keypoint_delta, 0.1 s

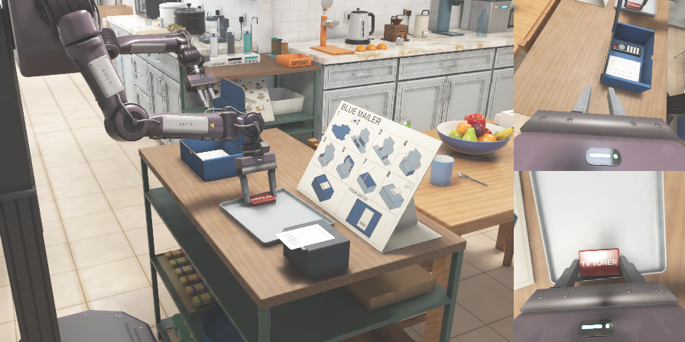R 7 661 1431, 14 95 -27, -89 -1 -46, 74. L -172 525 1929, 39 75 -53, -80 0 -60, 30. Base. Camera 1545, 0 38 93, 100 1 0

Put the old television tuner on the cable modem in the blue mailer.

R493459505496500508515500499 L500500500 B500500500
